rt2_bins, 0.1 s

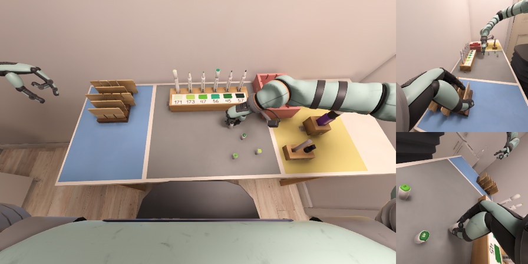R 406 -130 43, 0 0 -100, 9 100 0, 3, tips 13 28 104, 13 50 105, 6 37 54. L 408 438 205, -44 -36 -82, -64 77 1, 15, tips 13 -20 104, 13 -59 105, 6 -36 62. Base. Head 0 57. Camera 123 1 552, 43 0 -90, 0 -100 0

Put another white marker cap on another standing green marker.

0 131 127 139 128 128 128 255 128 128 128 128 128 128 128 129 127 128 128 128 128 128 128 206 128 128 128 128 128 128 128 128 128 128 128 128 128 128
